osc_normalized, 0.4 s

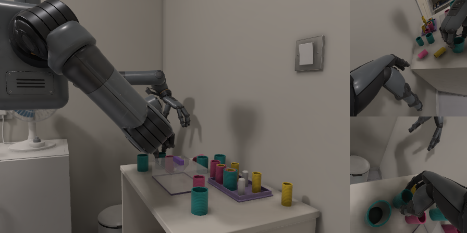R 500 99 58, -1 1 -100, 86 51 0, 28, tips 17 14 124, 26 74 125, 6 44 74, -13 40 67. L 659 283 150, -1 1 -100, -50 87 1, 96, tips 17 13 122, 29 -106 123, 6 -107 125, -18 -107 121. Camera 26 -845 319, 49 87 -10, 87 -49 1

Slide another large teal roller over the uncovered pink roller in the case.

[-0.003, 0.000, 0.034, 0.000, 0.000, 0.000, 0.78, -0.001, 0.021, -0.003, -0.007, -0.031, -0.008, 0.000, 0.000, 0.000, 0.000, 0.000, 0.000, 0.000, 0.000, 0.000, 0.000, 0.000, 0.000, -1.00, 0.000, 0.000, 0.000, 0.000, 0.000, 0.000, 0.000, 0.000, 0.000, 0.000, 0.000, 0.000]
